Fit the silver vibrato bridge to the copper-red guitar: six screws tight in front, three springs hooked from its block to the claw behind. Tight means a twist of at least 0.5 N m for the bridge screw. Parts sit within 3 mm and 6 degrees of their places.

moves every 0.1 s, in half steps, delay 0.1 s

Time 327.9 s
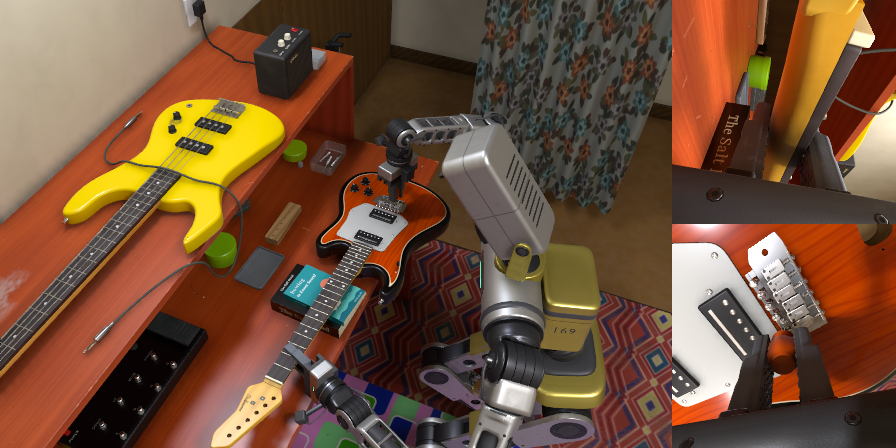C547 R535817570497600495563506578017e601783598 L467821452432501573503400505022e555824361

R490498505502400504500e492506500
R490502505502400504500
R492502503503408506500
R496502502503442503500
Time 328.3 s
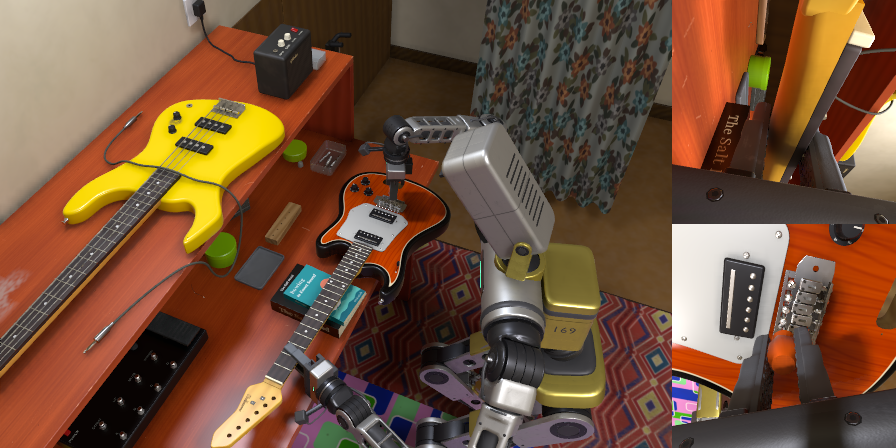C547 R534816571497600495502505600017e599785598 L467821452432501573503400505022e555824361

hold
hold
hold
R497502500
R497506500500502500500
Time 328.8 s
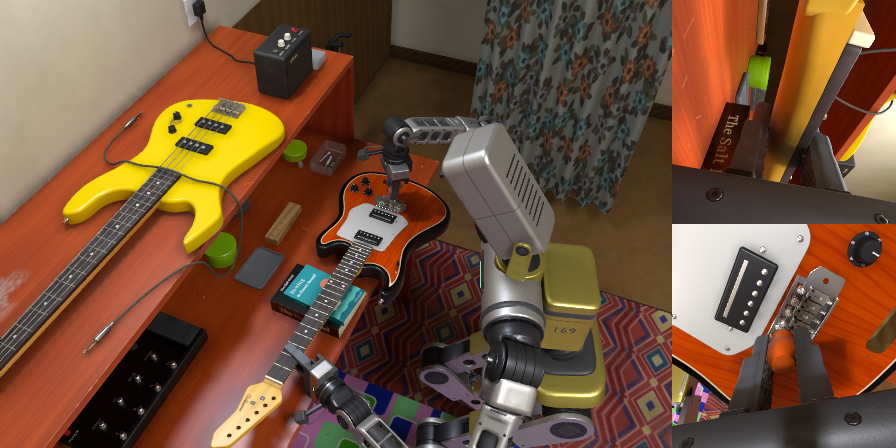C547 R533816571497600495477504597017e598786598 L467821452432501573503400505022e555824361

R499508499
R499506499500508500500
R499506499499550499500
R499508499497596494500
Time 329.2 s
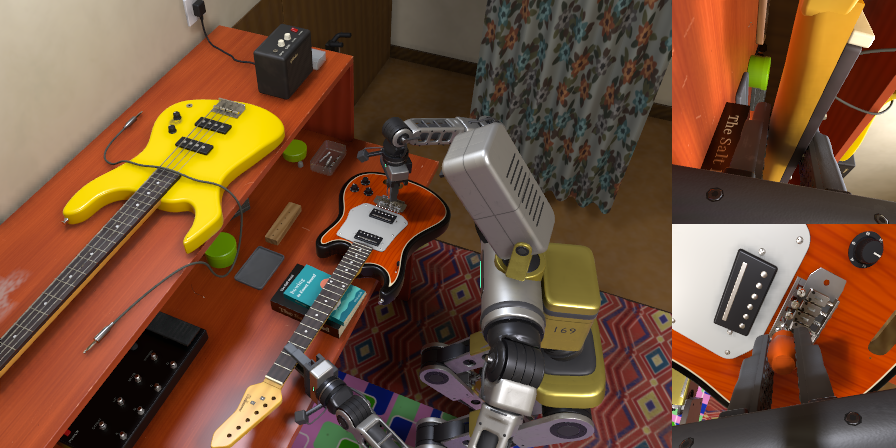C547 R533817571497600495479504598017e598786598 L467821452432501573503400505022e555824361

R499508499497618494500
R499508501497624494500
R499508501497624494500
R499508501498624493500
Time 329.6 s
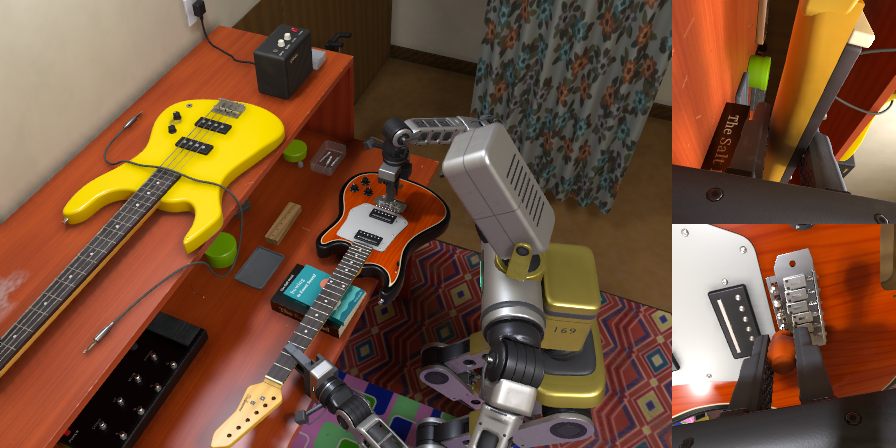C547 R533818571497600495554506584017e599786598 L467821452432501573503400505022e555824361

R499508501498624493500
R499508501498624493500
R499508501498624493500
R499508501498624493500
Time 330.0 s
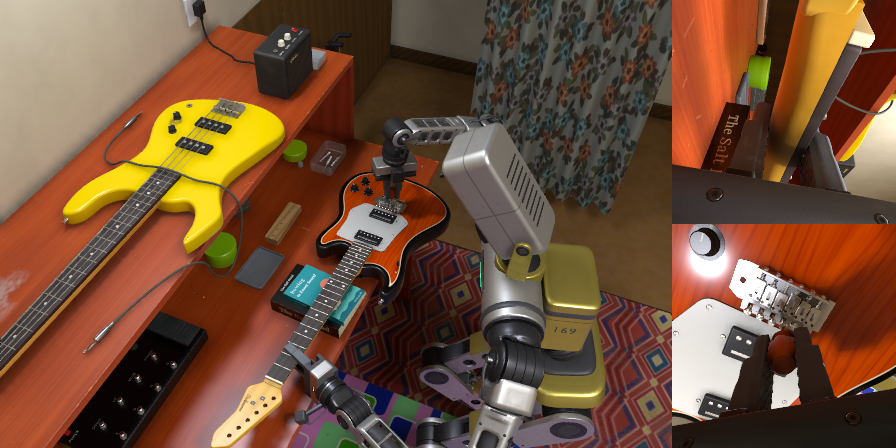C547 R533818571497600495599504510017e599785598 L467821452432501573503400505022e555824361

R499508501498624493500
R500508503497624492500
R500508503497624492500
R501508501498624493500
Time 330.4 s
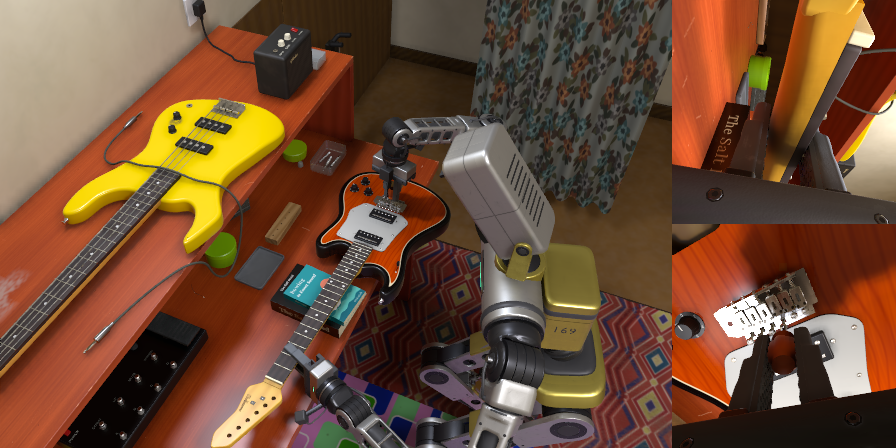C547 R533818571497600495570499429017e599785598 L467821452432502573503400505022e555824361

R501508501497622492500
R501508501497622492500
R501508501497624492500
R501508501497624492500
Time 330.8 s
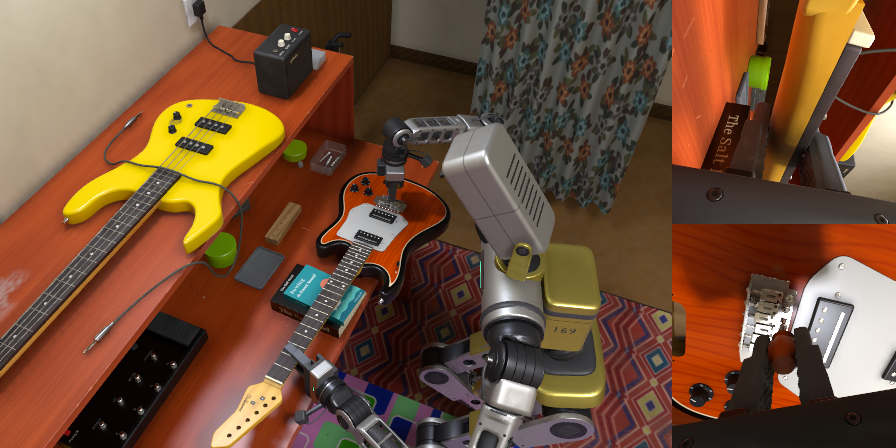C547 R533818571496600495500495400017e599784598 L467821452432501573503400505022e555824361

R500508500497624492500
R500508500497624492500
R500508500495624490500
R500506500495624493500
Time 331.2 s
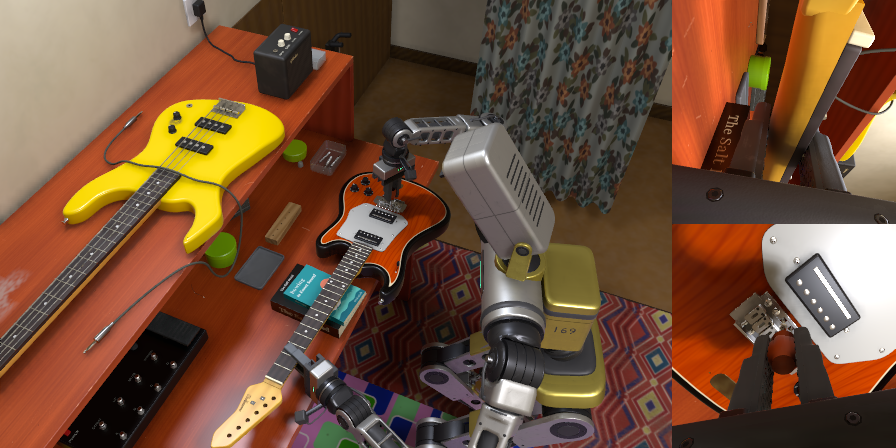C547 R533818571496600496415494447017e599784598 L467821452432501573503400505022e555824361

R501506499495622493500
R501506499495622493500
R500506500494624492500
R500506500495616493500
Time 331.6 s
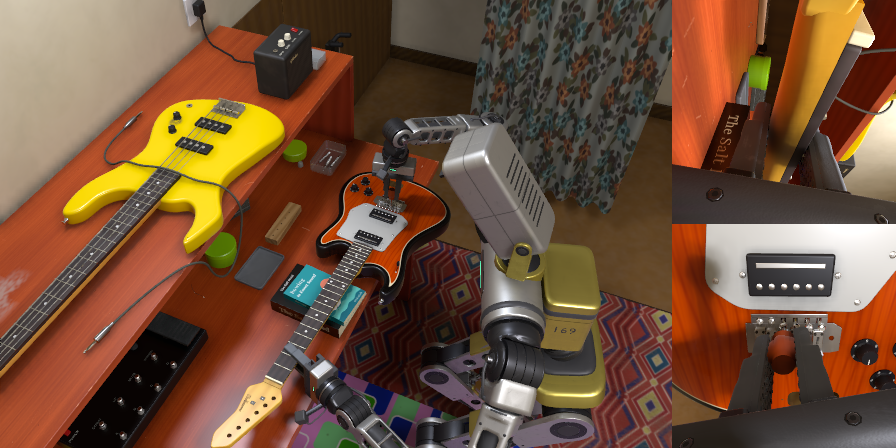C547 R533818571496600496406498533017e599783598 L467821452432501573503400505022e555824361

R500506500497574494500
hold
R499506499499508499500
hold
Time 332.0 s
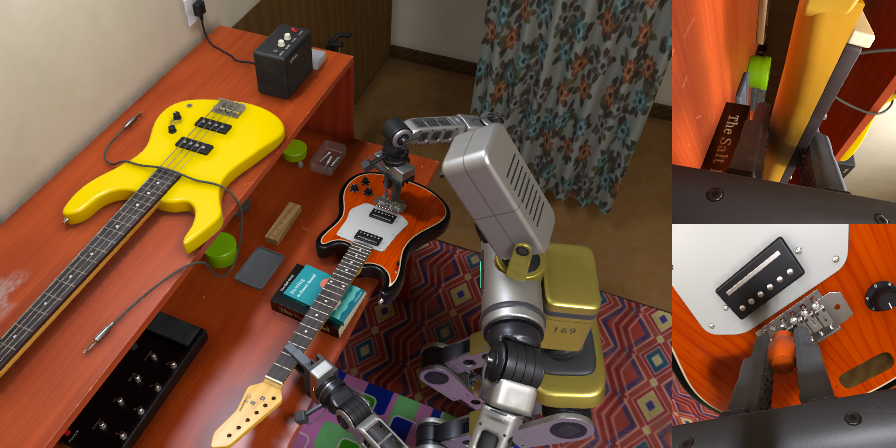C547 R533818571497600496436501577017e599784598 L467821452432501573503400505022e555824361

hold
R500500500501454501500
R500496500502404504500
R500494500503382506500
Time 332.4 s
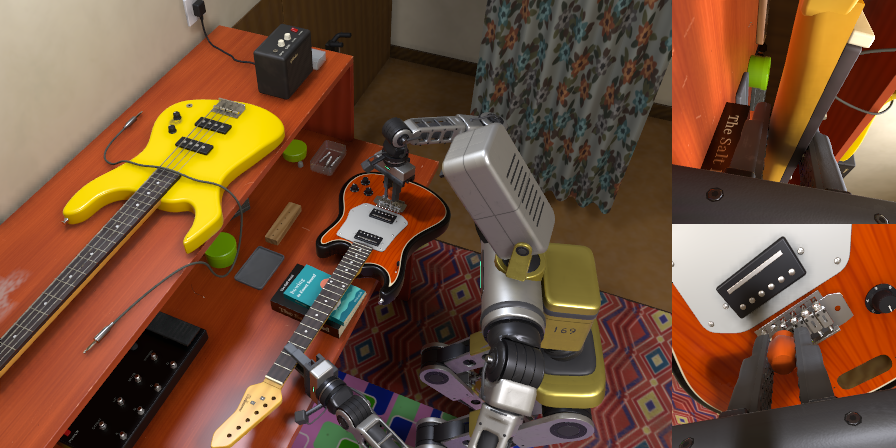C547 R533818571497600496427501568017e599784598 L467821452432501573503400505022e555824361

R500498500503382506500
R499500499503382506500
R500500500503382506500
R500500500503380506500
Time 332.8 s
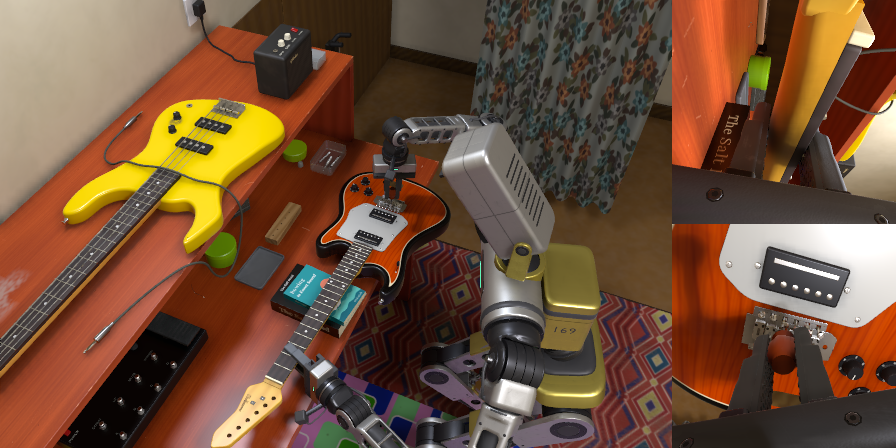C547 R533817571497600495401497486017e599784598 L467821452432501573503400505022e555824361

R499500499503380506500
R497500500503382506500
R500500500503382506500
R500500500503382506500
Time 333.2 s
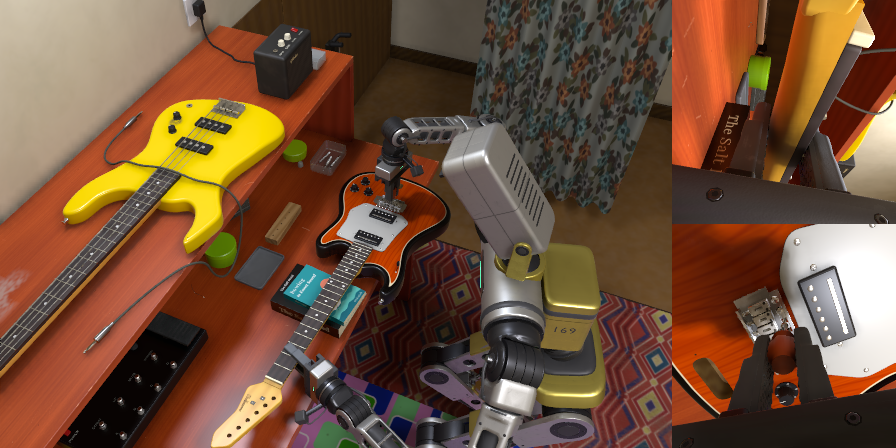C547 R533817571498600495449495414017e598785598 L467821452432501573503400505022e555824361

R500500500502382507500
R500500500502380507500
R500500500503380506500
R499502499503382506500
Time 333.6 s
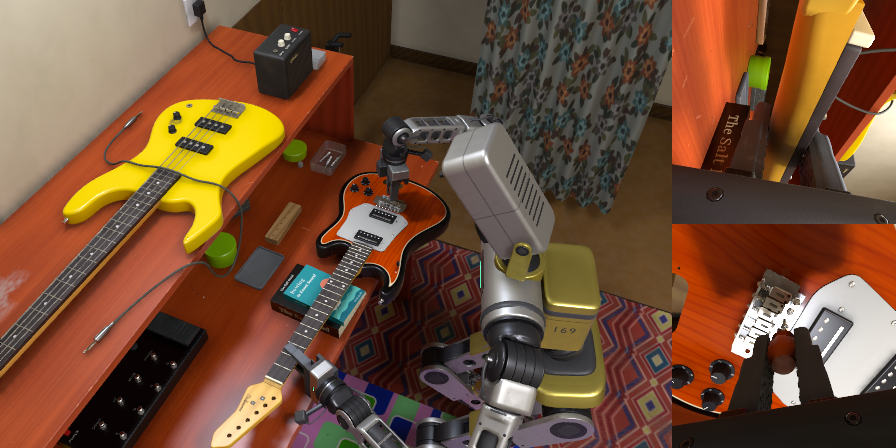C547 R533817571497600495536496407017e599785598 L467821452432501573503400505022e555824361

R497500500503382506500
R500500500503382506500
R500500500503382506500
R500500500503380506500
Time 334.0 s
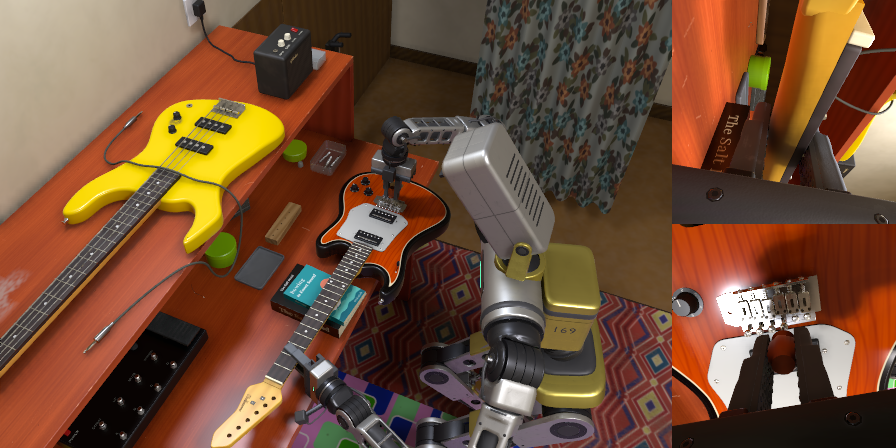C547 R533817571497600495595501469017e598786598 L467821452432501573503400505022e555824361

R500500500503380506500
R500500500503382506500
R500500500503382506500
R499502499503382506500
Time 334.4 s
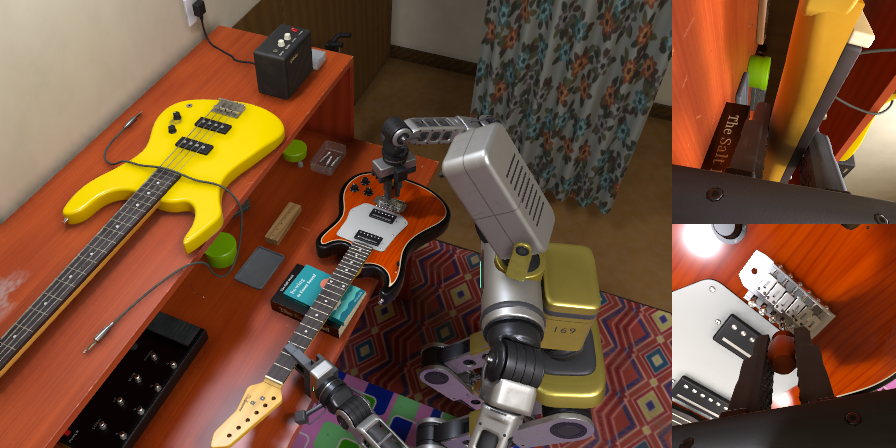C547 R533817571497600495589505546017e598786598 L467821452432501573503400505022e555824361

R499502499503382506500
R499504501503380506500
R499506501503396506500
R500506500501480501500
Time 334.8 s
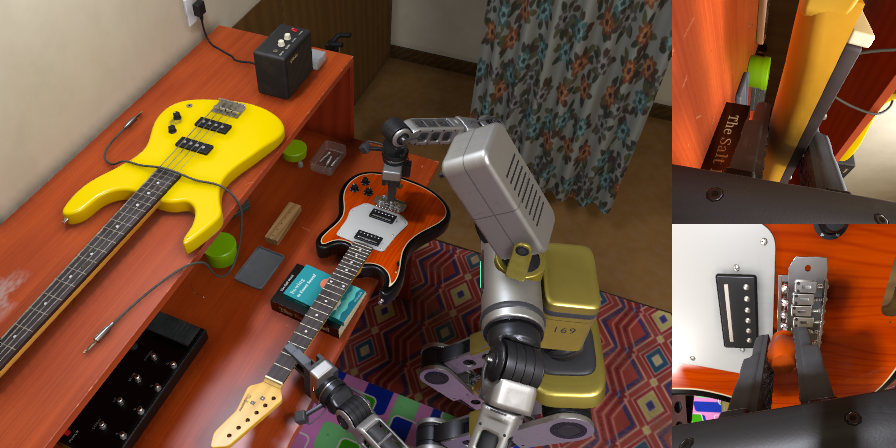C547 R533818571497600495509505600017e598786598 L467821452432501573503400505022e555824361

R500506500498570496500
R500506500495612493500
R500506500495622493500
R499506499498624493500
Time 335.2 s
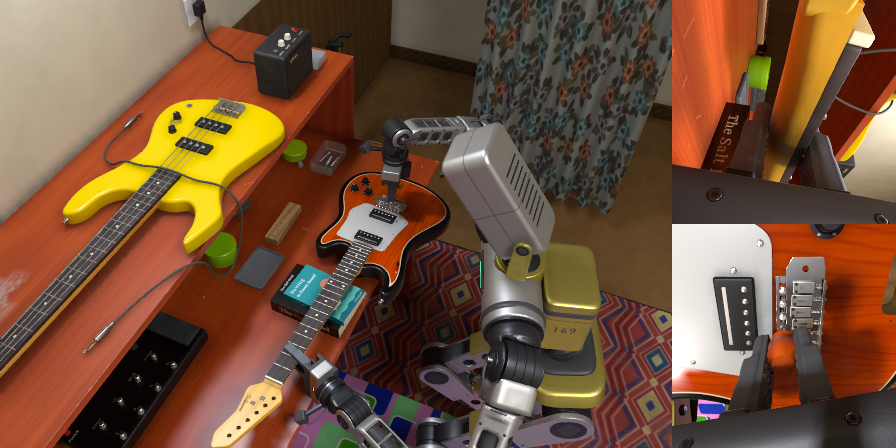C547 R533818571497600495533506594017e599785598 L467821452432501573503400505022e555824361

R499506499498624493500
R500506500497624494500
R500506500497624494500
R500506500497624492500
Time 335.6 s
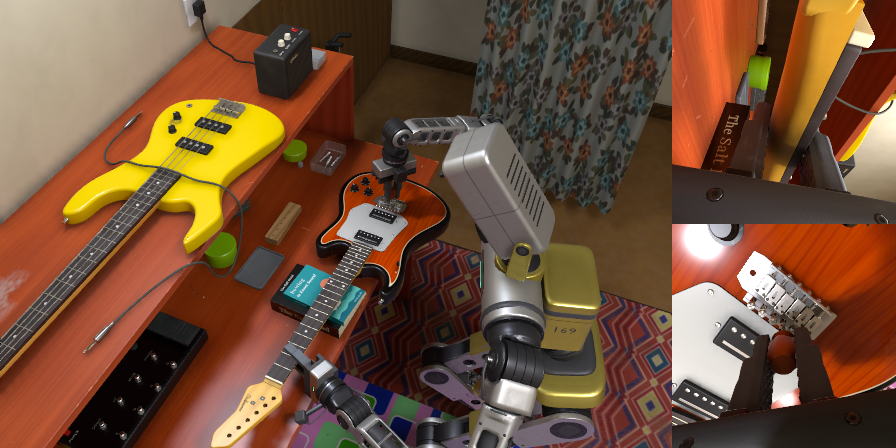C547 R533818571497600495594505533017e599784598 L467821452432501573503400505022e555824361

R499506501497626492500
R499506501498626493500
R499506501498624493500
R499506501498624493500
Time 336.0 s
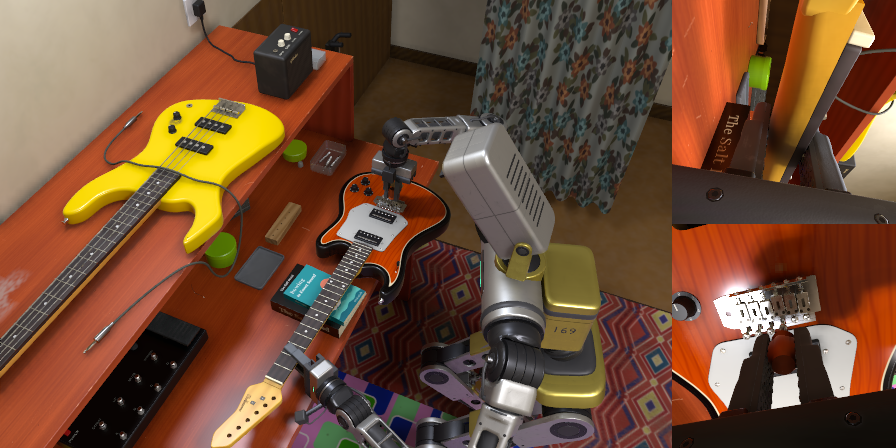C547 R533818571497600495584500446017e599784598 L467821452432502573503400505022e555824361

R499506501497624492500
R499506501497624492500
R499506501497624492500
R501506501497624492500
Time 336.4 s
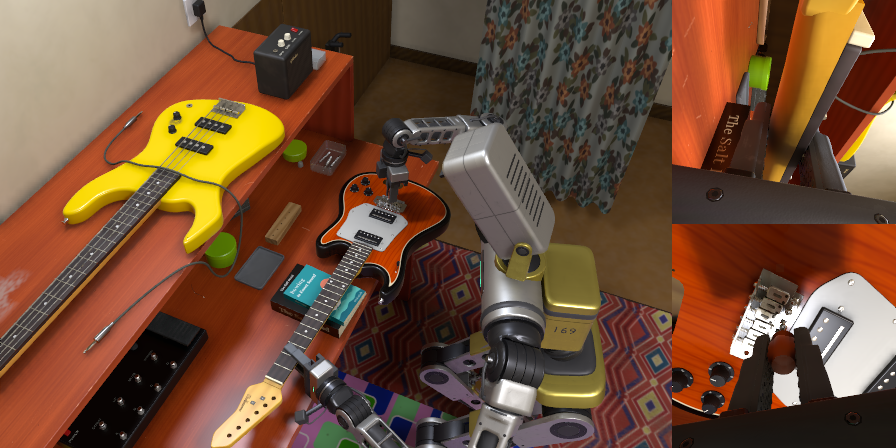C547 R533818571497600495522496403017e599784598 L467821452432502573503400505022e555824361

R501506501497624492500
R501506501497624492500
R501506501497624492500
R501506501497626492500
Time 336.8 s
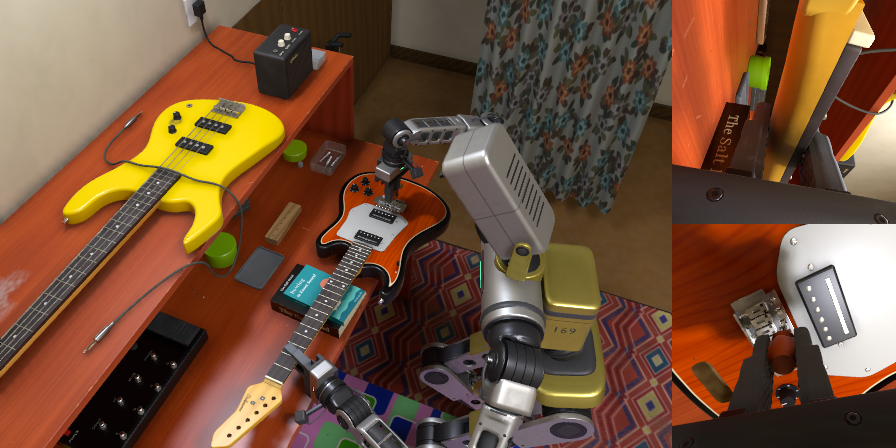C547 R533818571496600495430494429017e599784598 L467821452432501573503400505022e555824361

R501506501497626492500
R501506501497624492500
R501506501495624493500
R501506501495624493500
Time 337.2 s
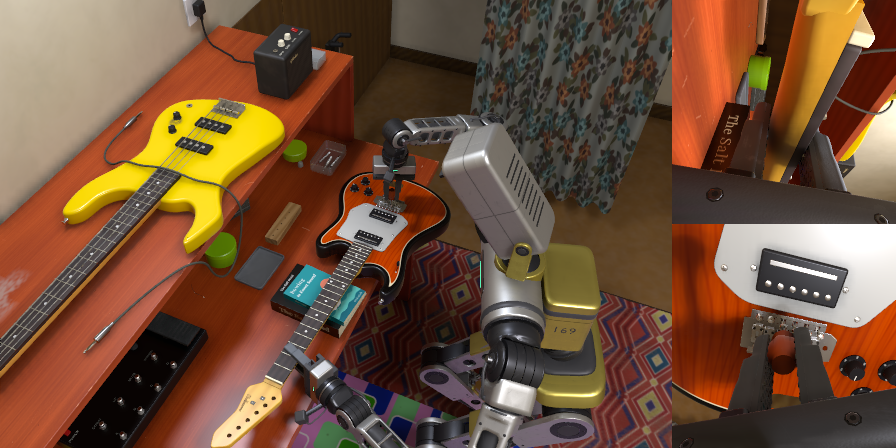C547 R533818571496600496401497511017e599784598 L467821452432501573503400505022e555824361

R500506500497616492500
R500506500497574494500
R500504500499530499500
hold
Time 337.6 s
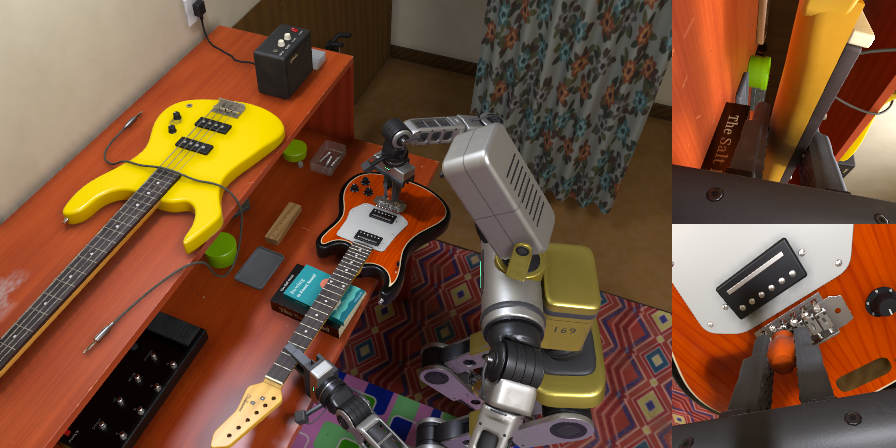C547 R533818571497600495434501575017e599784598 L467821452432501573503400505022e555824361

hold
R500500500500454500500
R500496500503404503500
R500494500503384506500
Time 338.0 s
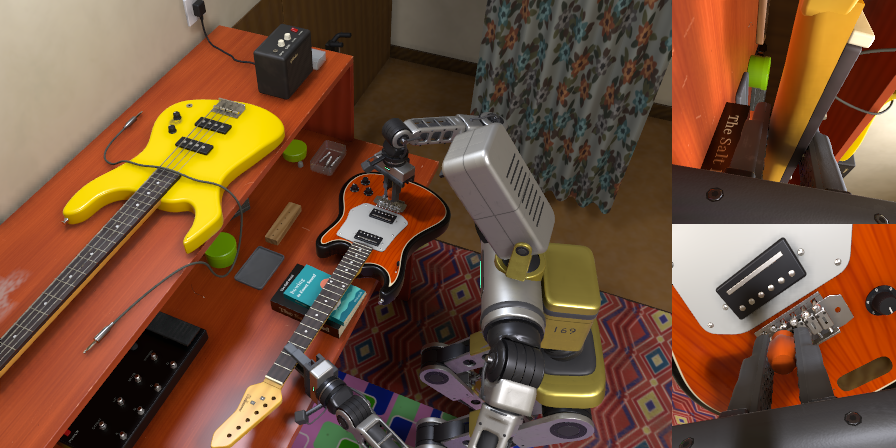C547 R533818571497600495426501568017e599784598 L467821452432501573503400505022e555824361

R501496499503382506500
R500500500503382506500
R499500499503382506500
R499500499503382506500
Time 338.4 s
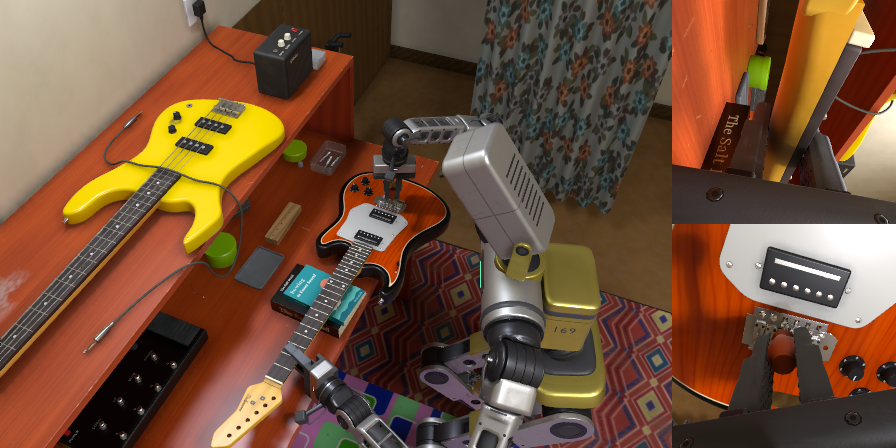C547 R533818571498600495401497486017e599784598 L467821452432501573503400505022e555824361

R500500500502380507500
R500500500502380507500
R500500500503382506500e500508500
R500502500503382506500
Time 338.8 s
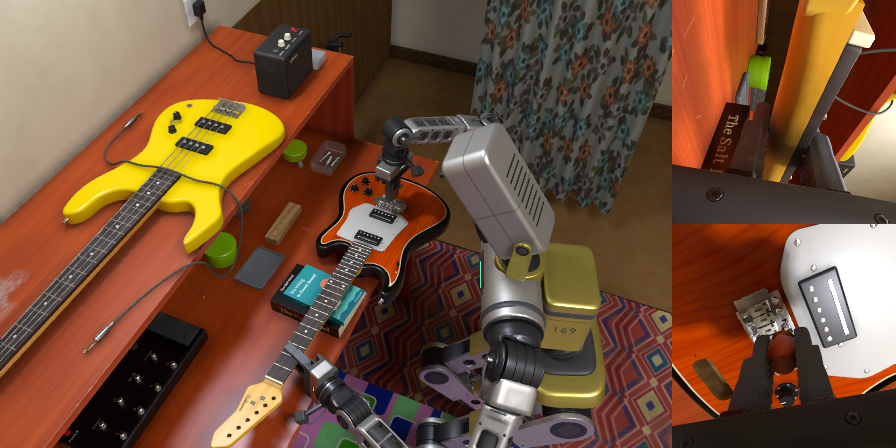C547 R533817571497600495449494414017e599784598 L467821452432501573503400505022e555824361

R499500501503382506500
R499500501503382506500
R499500499503380506500
R500500500503380506500
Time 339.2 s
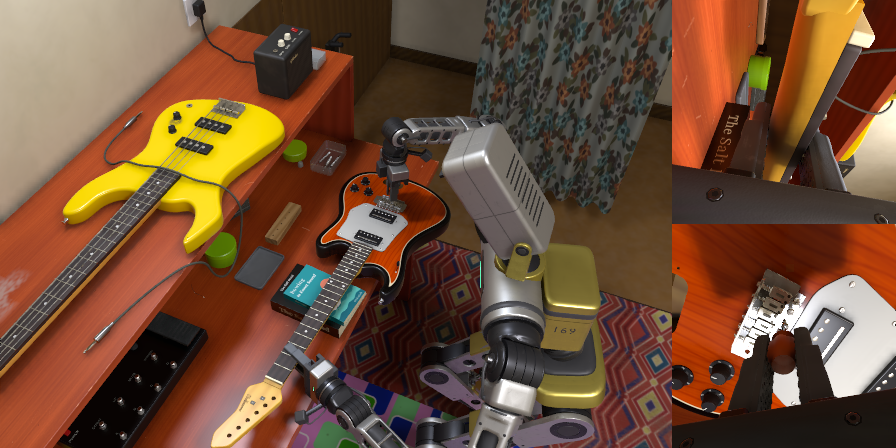C547 R533818571497600495535496406017e598786598 L467821452432501573503400505022e555824361

R500500500503382506500
R500500500503382506500
R499500499503382506500
R499500501503382506500
